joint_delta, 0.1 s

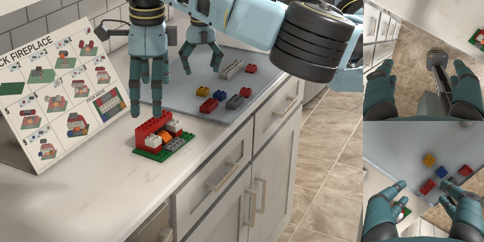R joints 24 77 -36 112 -105 84 14, 399 -372 1038, 0 1 -100, -96 -28 0, 65, tips 19 -41 131, 19 40 131, -19 40 131, -19 -41 131. L joints 124 61 -108 103 108 -98 130, 452 290 1274, 0 0 -100, 0 -100 0, 112, tips 19 66 131, 19 -66 131, -19 -66 131, -19 66 131. Torso joints 873. Base. Camera 315 1206 1726, 8 -87 -48, -100 -8 -1

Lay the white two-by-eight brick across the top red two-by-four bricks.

R422683475487616333201501t500499500i500501500m500500500r500499500 L500499500499499500500500 B500500500
